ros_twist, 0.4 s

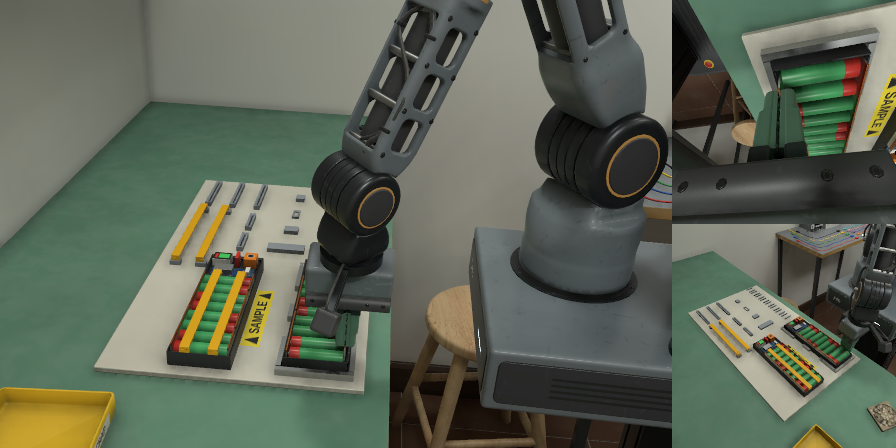R 338 136 61, 1 -12 -99, 100 4 0, 0. Base. Camera 291 849 559, 8 -89 -45, -99 -11 5

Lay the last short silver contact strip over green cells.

twist: {linear: {x: 0.000, y: -0.003, z: -0.010}, angular: {x: 0.20, y: 0.02, z: 0.00}}
gripper: {position: 0.000}
cmd_vel: {linear: {x: 0.000, y: 0.000}, angular: {z: 0.000}}
